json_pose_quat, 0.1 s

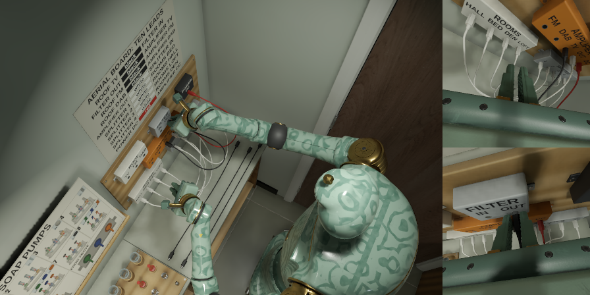R 676 -114 399, 69 1 -73, 2 -100 1, 14. L 575 62 280, 73 -31 -61, 6 -86 50, 8. Base. Camera 191 357 1593, 22 -36 -91, -87 -49 -2
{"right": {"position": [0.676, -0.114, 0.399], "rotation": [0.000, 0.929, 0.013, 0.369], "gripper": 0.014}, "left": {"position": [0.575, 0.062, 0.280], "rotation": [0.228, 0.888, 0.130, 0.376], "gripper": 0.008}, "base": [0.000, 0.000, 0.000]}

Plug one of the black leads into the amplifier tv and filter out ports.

{"right": {"position": [0.678, -0.113, 0.396], "rotation": [0.000, 0.930, 0.012, 0.368], "gripper": 0.000}, "left": {"position": [0.577, 0.062, 0.279], "rotation": [0.228, 0.889, 0.130, 0.376], "gripper": 0.009}}
